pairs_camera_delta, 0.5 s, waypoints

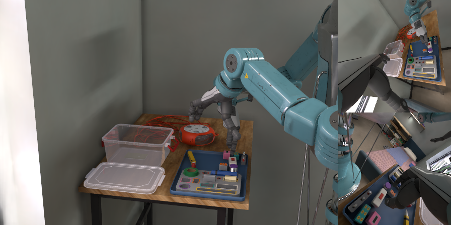R 202 115 1404, -1 96 28, -3 28 -96, 26, tips 15 19 124, 15 75 126, 6 44 74. L 116 48 1096, -1 95 30, 56 26 -79, 96, tips 15 36 106, 21 -129 107, 4 -130 108. Base. Camera 598, 1 -95 -30

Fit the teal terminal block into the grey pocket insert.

R: position x=+27 y=-3 z=+67 rotation rx=+0.1 ry=-6.1 rz=-2.1 grip=-1 thumb thumb_x=+0 thumb_y=+0 thumb_z=+0 middle middle_x=+0 middle_y=+0 middle_z=-1 | L: rotation rx=-0.1 ry=+0.0 rz=+0.0 thumb thumb_x=+0 thumb_y=+0 thumb_z=+1 middle middle_x=+0 middle_y=+0 middle_z=+0
